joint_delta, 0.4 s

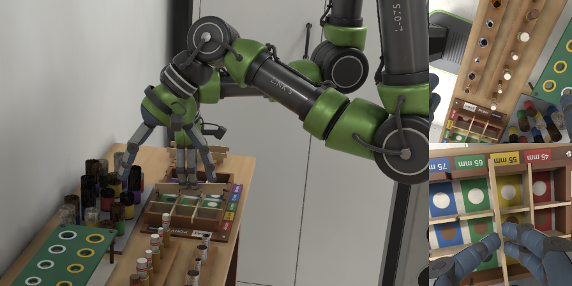R joints -19 -7 97 -29 -106 -75, 368 -150 65, -10 14 -99, 4 99 13, 0, tips 0 -7 144, 12 8 146, -12 8 146. L joints -20 -22 134 -22 -79 -147, 360 161 223, 0 0 -100, 96 26 0, 126, tips 0 75 145, 12 -74 147, -12 -74 147. Torso joints 820. Base. Camera 160 1187 675, 11 -93 -36, -99 -14 5

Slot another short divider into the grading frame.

R501501480503520519500t500517491i500484492m500484493
